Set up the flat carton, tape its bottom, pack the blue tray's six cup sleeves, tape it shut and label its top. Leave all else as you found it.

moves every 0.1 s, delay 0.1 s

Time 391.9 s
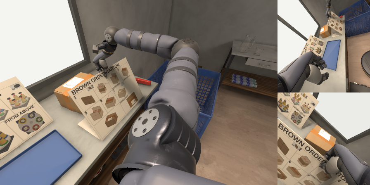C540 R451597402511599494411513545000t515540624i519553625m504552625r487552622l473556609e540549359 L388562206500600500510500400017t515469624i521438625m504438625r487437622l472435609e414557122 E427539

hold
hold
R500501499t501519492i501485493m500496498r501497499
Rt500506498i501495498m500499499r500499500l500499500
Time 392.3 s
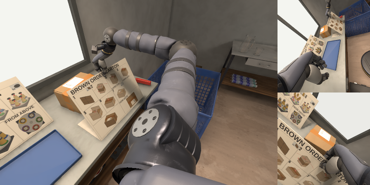C540 R450597402511599494411513545000t515540624i519553625m504553625r487552622l472556609e538551360 L388562206500600500510500400017t515469624i521438625m504438625r487437622l472435609e414557122 E427539

Rt500499500i499501500m500501500r500501500l500501500
Rt499498500i498502500m500502500r500502500l500502500
Rt500497500i499502500m500503500r500504500l500502500
Rt500496500i499503500m500504500r500504500l500504500
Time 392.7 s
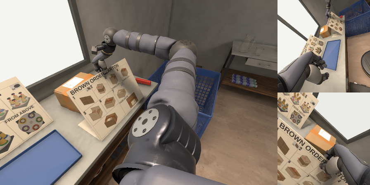C540 R450598402511599494411513545002t515538624i520556626m503555625r487554623l473558609e538550360 L388562206500600500510500400017t515469624i521438625m504438625r487437622l472435609e414557122 E427539

Rt500488500i499515500m500512500r500514499l501508500
Rt500486501i501514500m500512500r501512499l500513500
Rt500489500m500511500r501508499l499512500
Rr501507500l499508500
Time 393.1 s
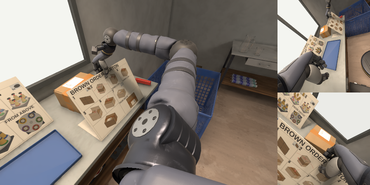C540 R450598402511599495411512545024t515528624i519568626m503565625r487565622l473566609e538550360 L388561206500600500510500400017t515469624i521438625m504438625r487437622l472435609e414557122 E427539

Ri501501500
Rr500503500
Rm501501500
hold
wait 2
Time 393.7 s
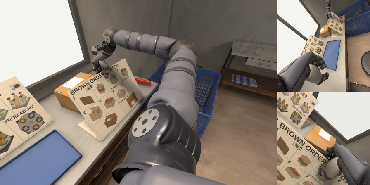C540 R450598402511599495411512545034t515523624i521571626m504572625r488572622l472574609e538550360 L388561206500600500510500400017t515469624i521438625m504438625r487437622l472435609e414557122 E427539

hold
R500499501
hold
R500500501
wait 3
R499489501t500491500i500509499m500508500r500509500l500508500
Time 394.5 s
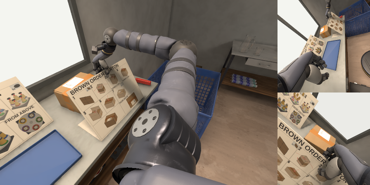C540 R450597403511599495411512545034t515523624i521571626m504572625r488572622l472574609e538550360 L388562206500600500510500400017t515469624i521438625m504438625r487437622l472435609e414557122 E427539

R497478502t500487500i500513499m500513500r500512500l501510500
R497473502i500511500r500511500
R499473500
R507472495l500503500
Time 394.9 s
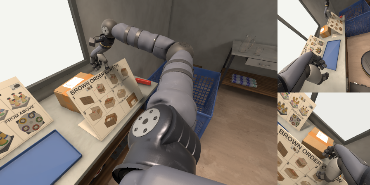C540 R449590403511599495411512545056t515512624i521583625m504583625r488583622l473583609e536552361 L388561206500600500510500400017t515469624i521438625m504438625r487437622l472435609e414557122 E427539

R517471490l499503500
R526471484
R530475478
R530483472
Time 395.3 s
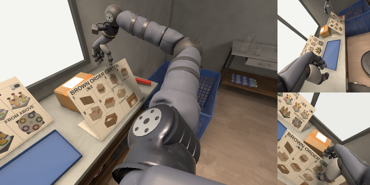C540 R458576398511599495411512545060t515510624i521584626m504584625r487584622l472587609e541548358 L388562206500600500510500400017t515469624i521438625m504438625r487437622l472435609e414557122 E427539

R528491468
R527494465
R527495464
R527495465
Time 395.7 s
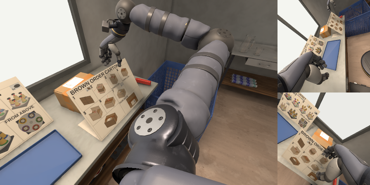C540 R470572384511599495411512545060t515509624i521584626m504584625r487584622l472587609e557539347 L388562206500600500510500400017t515469624i521438625m504438625r487437622l472435609e414557122 E427539

R525495467
R519497474
R513498483
R506499492
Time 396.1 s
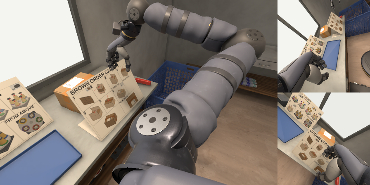C539 R480570371511599495411512545060t515509624i521584626m504584625r487584622l472587609e568536336 L388561206500600500510500400017t515469624i521438625m504438625r487437622l472435609e414557122 E427539

hold
R500500500
hold
hold
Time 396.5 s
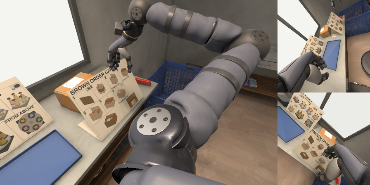C540 R481570369511599495411512545060t515509624i521584626m504584625r487584622l472587609e570536334 L388561206500600500510500400017t515469624i521438625m504438625r487437622l472435609e414557122 E427539

hold
hold
hold
hold
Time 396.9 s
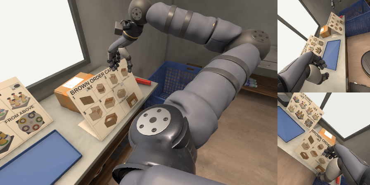C540 R481570369511599495411512545060t515509624i521584626m504584625r487584622l472587609e570536334 L388561206500600500510500400017t515469624i521438625m504438625r487437622l472435609e414557122 E427539

hold
hold
hold
hold
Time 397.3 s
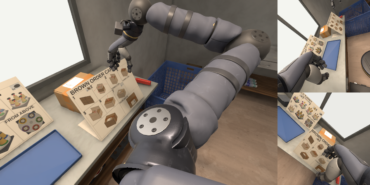C540 R481570369511599495411512545060t515509624i521584626m504584625r487584622l472587609e570536334 L388562206500600500510500400017t515469624i521438625m504438625r487437622l472435609e414557122 E427539

done
